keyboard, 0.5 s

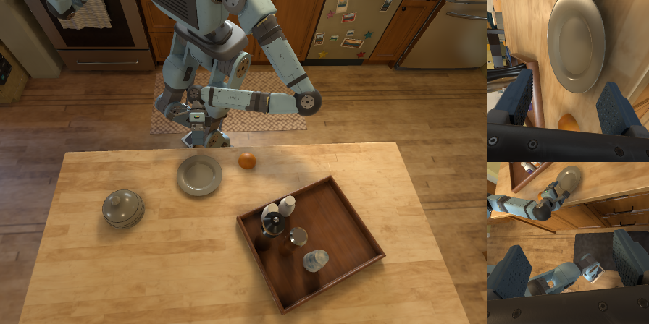R -446 517 869, 47 57 -68, -87 39 -28, 94. L -114 867 557, 5 53 -85, -3 85 53, 74. Camera 1879, 6 88 48, 100 -6 0

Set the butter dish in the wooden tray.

L> f23 s21
